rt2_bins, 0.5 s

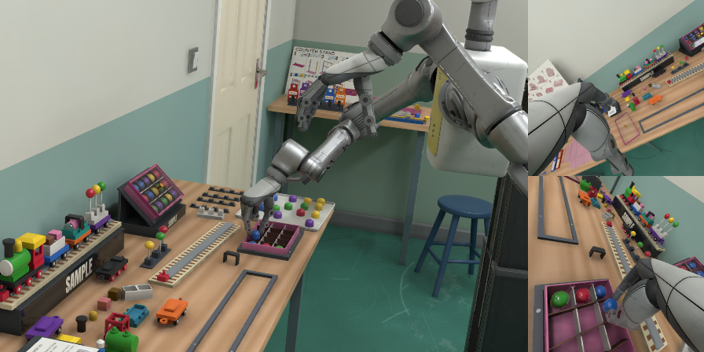R 557 -103 46, 0 0 -100, 77 63 0, 9, tips 16 33 134, 17 69 135, 7 48 70, -11 46 62. L 349 540 506, 0 0 -100, -100 0 0, 104, tips 9 10 133, 25 -112 135, 6 -113 135, -11 -113 131. Base. Camera 324 1904 802, 11 -95 -28, -99 -13 8

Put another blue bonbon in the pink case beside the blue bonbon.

0 129 127 125 128 128 128 238 127 123 130 127 132 129 128 128 128 128 128 128 128 128 128 128 128 128 0 128 128 128 128 128 128 128 128 128 128 128 128 128 128 128
